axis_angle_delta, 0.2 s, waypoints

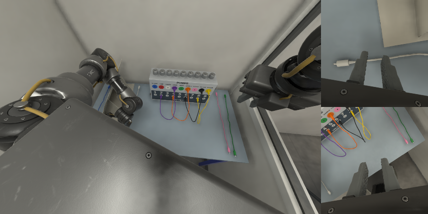R 388 -109 1352, 34 0 -94, 0 -100 0, 25. L 239 384 921, -4 33 -94, 100 7 -2, 25. Base. Head 28 58. Camera 111 32 1608, 46 25 -85, 47 -88 0

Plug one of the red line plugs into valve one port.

right position: 0.0 0.0 0.0; rotation: -0.05 0.16 0.99 0.9
left position: -9.7 5.4 2.3; rotation: 0.17 0.03 0.99 28.4
base: 0.0 0.0 0.0
head: 0.0 -0.2
